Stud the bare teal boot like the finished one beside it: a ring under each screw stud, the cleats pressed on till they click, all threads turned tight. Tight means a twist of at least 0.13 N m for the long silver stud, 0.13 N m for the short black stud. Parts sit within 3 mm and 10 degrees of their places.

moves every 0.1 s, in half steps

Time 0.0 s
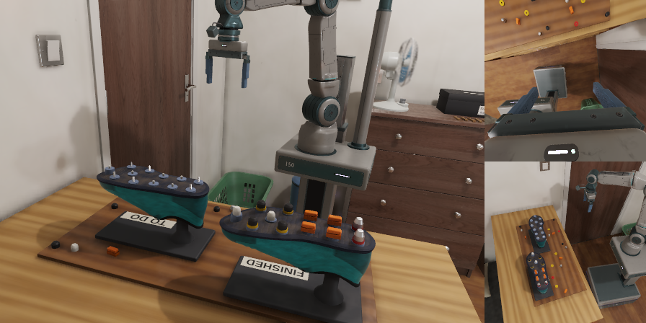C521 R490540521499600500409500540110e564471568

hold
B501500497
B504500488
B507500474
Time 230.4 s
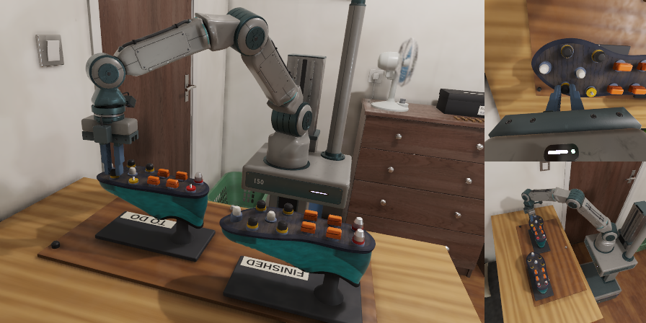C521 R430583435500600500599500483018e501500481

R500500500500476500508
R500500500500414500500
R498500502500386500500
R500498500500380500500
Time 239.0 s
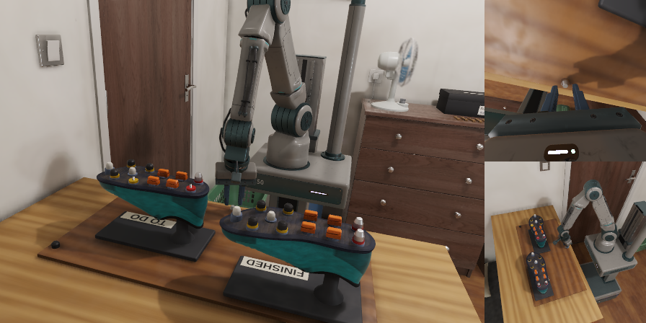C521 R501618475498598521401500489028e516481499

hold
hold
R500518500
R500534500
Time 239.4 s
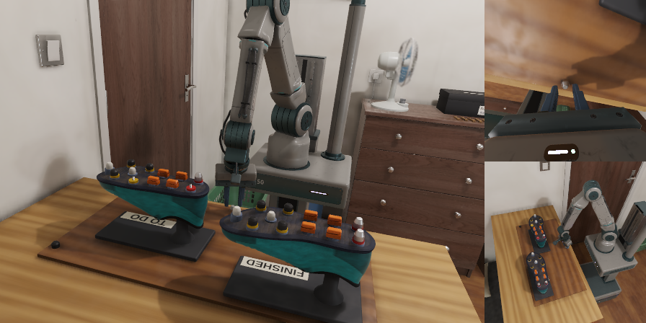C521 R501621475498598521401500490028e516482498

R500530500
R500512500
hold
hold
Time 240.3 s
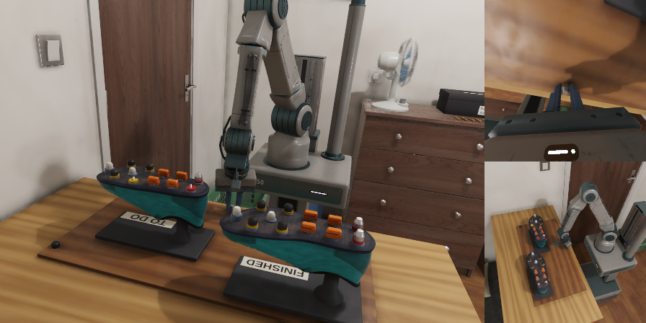C521 R501624475498598521401500490016e514484494

hold
R498476496500480498500
R495448491500460498500
R493426479498442500500
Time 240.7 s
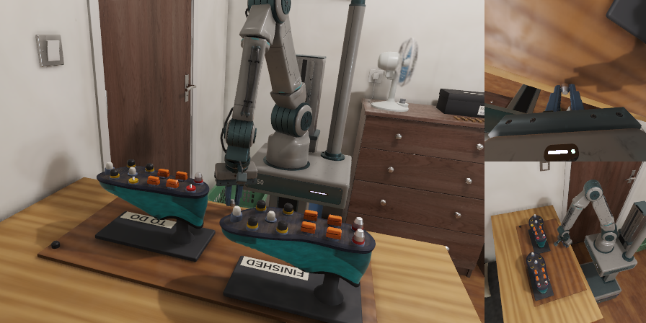C521 R500618474495598520403500475016e517481499

R490414465500428500500
R486402451500416500500
R481396442500408498500
R477396432500404498500
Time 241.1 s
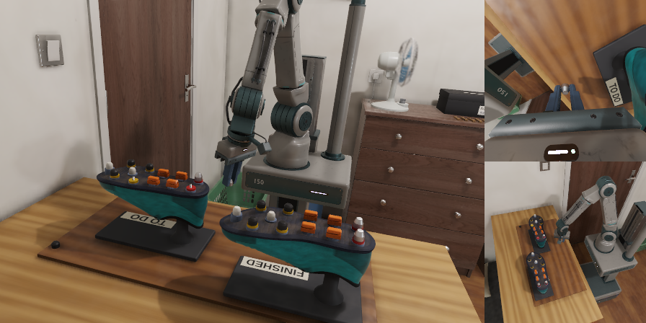C521 R497595462484598512441500419016e526474512

R475398427500404498500
R470406421500402500500
R465416418500402500500
R461434416500402500500
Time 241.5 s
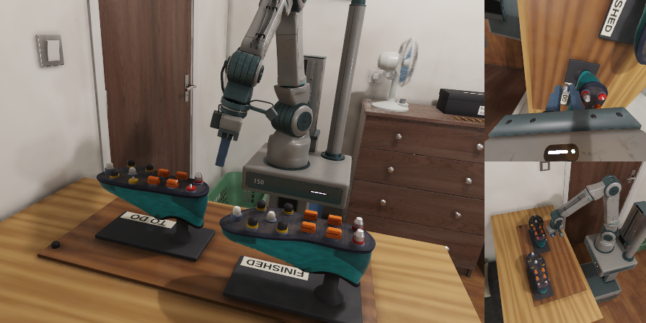C521 R490575445480598498510500400016e530472517

R457454417500402500500
R454480421500408500500
R452498425500418500500
R456514437498430500500e428528475
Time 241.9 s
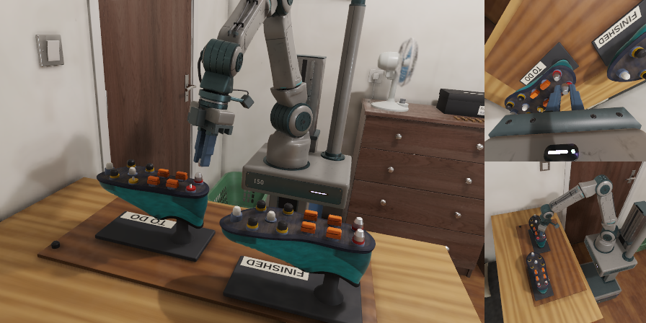C521 R481571428485598487568501427016e519476512

R462520450498446500500
R476512473498470500500
R493504491
hold
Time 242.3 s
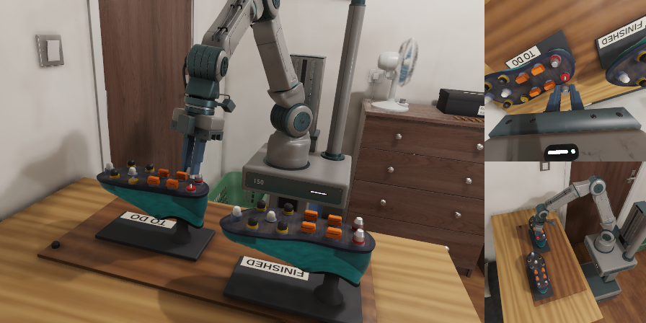C521 R476574423488598483581500441016e510480509

R500500502500500500500
hold
hold
R502514500
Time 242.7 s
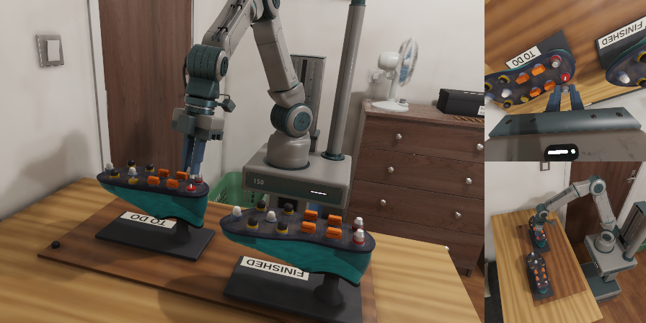C521 R476574423488598483581500441016e510480510

R502528498
R500530498
R500522500
R500516502
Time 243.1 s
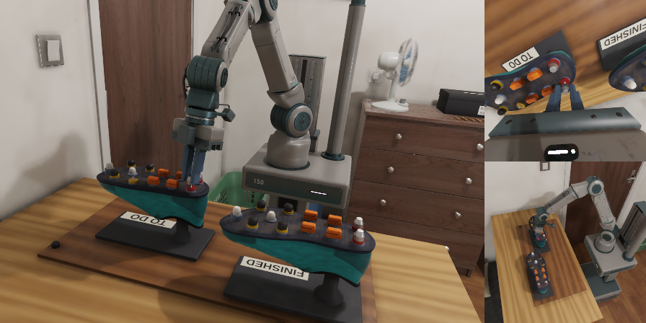C521 R477579423488598483581500441016e509481508

R500512500
R500510500
R500508500
hold
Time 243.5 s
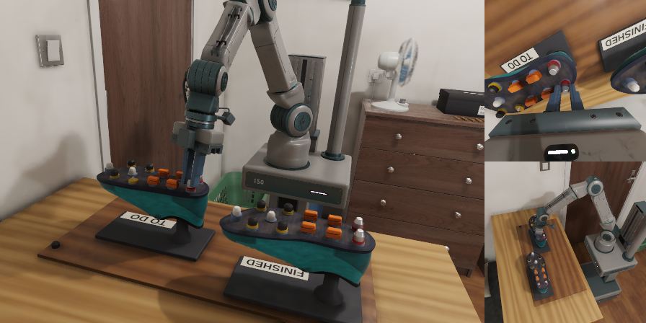C521 R477581423488598483581500441016e508482507

hold
R502504500500500500510
R502504500500500500508
hold
hold
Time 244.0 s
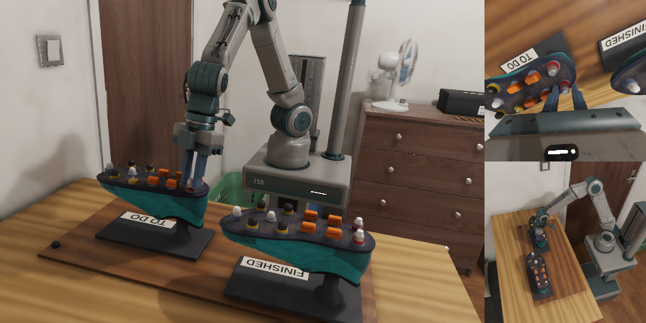C521 R477582423488598483581500441024e508482507

R500498500505500495500
R500496502515500490500
R500498504520500485500
R502500504522500483500
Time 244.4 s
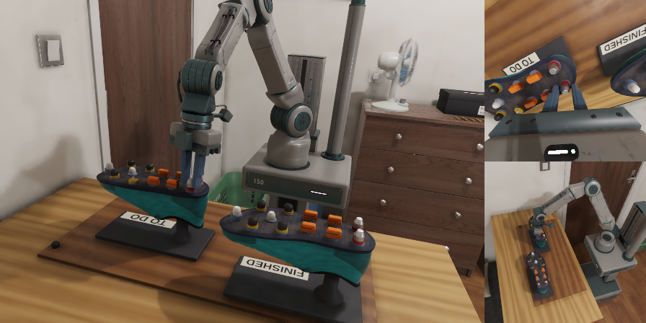C521 R477581424494600492581500441024e505484504

R502502502516500486500
R500502500509500493500
hold
hold
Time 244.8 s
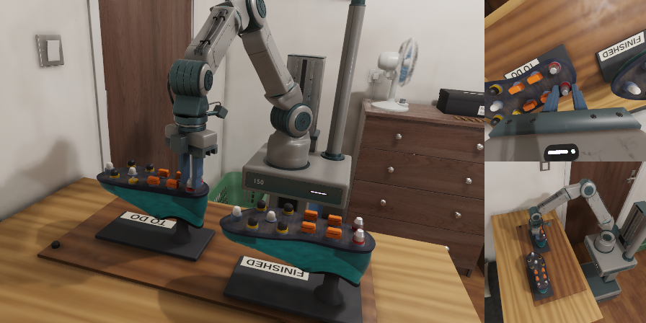C521 R477582424501600500581500441024e501487501

R500500500500500500475
hold
hold
hold
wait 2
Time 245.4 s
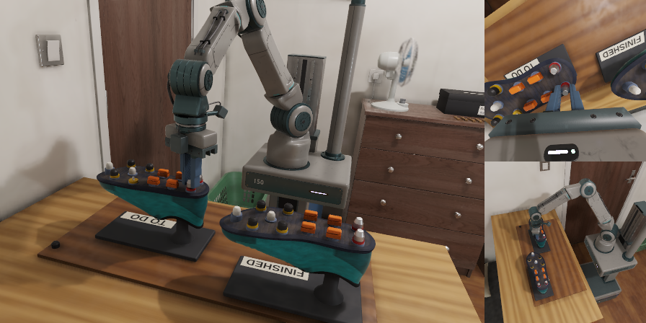C521 R477582424501600500581500441016e501487501

R500502500500550502500
R500502500500600502500
R500502500500618502500
R500502500500620502500
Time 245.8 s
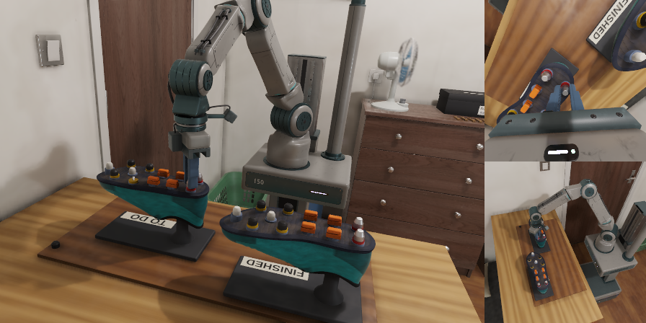C521 R477582424501600500535500406016e505486499

R500502500500620502500
R500502500500620502500
R500502500500620502500
R500502500502622500500
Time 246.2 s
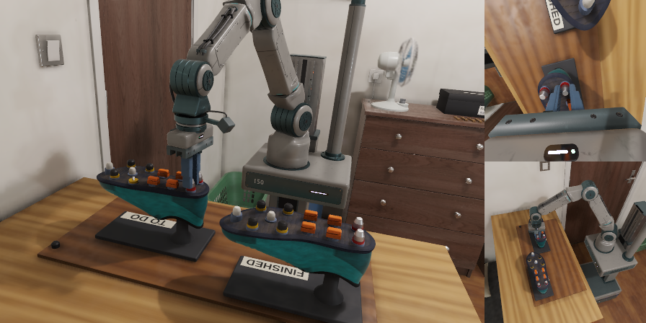C521 R477582424500600499449499414016e511485497

R500502500502622500500
R500502500500620500500
R500502500500620500500
R500502500500620500500
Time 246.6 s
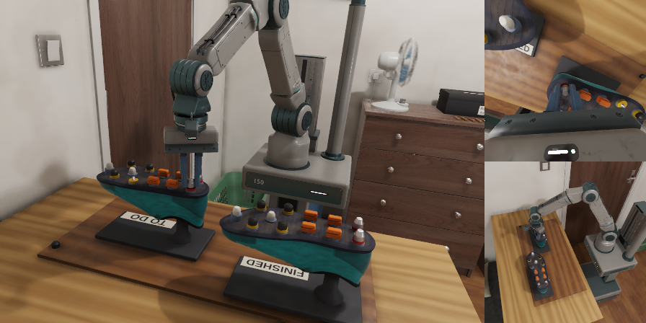C521 R477582424500600500401500487016e516484494

R500502500502620500500
R500502500502620500500
R500502500500620500500
R500502500500622502500
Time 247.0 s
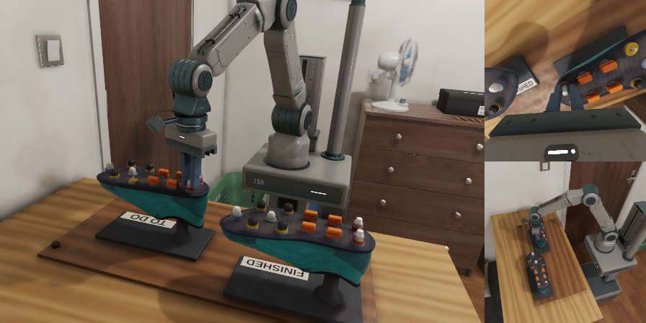C521 R477582424500600500428500569016e520484491

R500502500500622502500
R502500500500620500500
R502500500500620500500
R502500500500620500500
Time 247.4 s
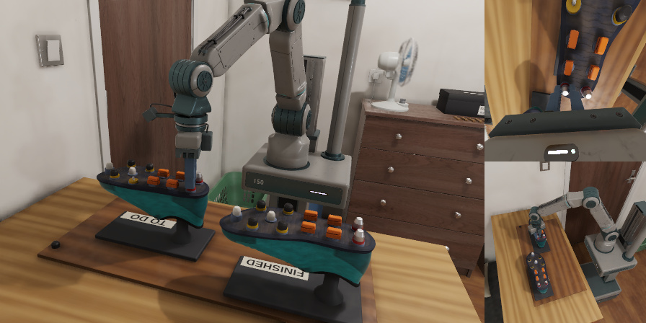C521 R477582424500600500499500600016e525485488

R502500500500620500500
R502500500500620500500
R502500500500620500500
R502500500502616500500
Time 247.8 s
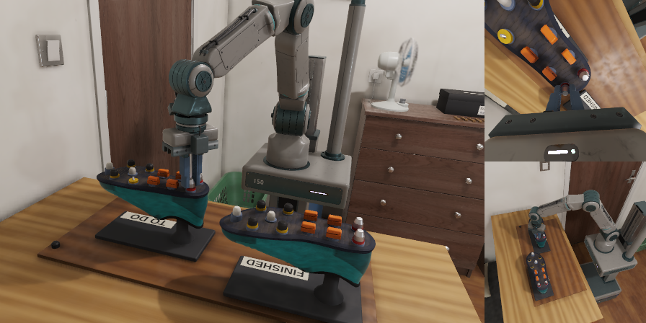C521 R477582424500600500577500563016e530486484

R500500500500588500500
R500498500500546500510
R500498500500478500508
R500500500500416500500
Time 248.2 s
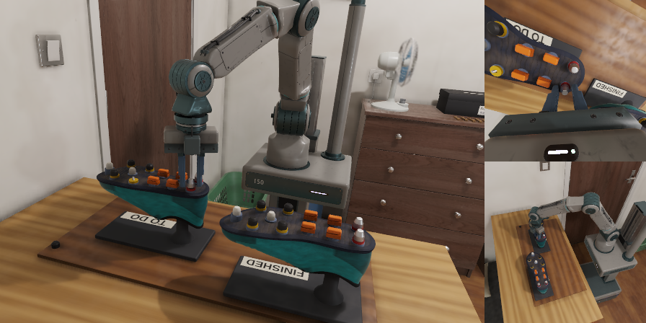C521 R477582424500600500597500525024e532486483

R500500502500386500500
R500500500500382498500
R500500500500382498500
R498500500500382500500
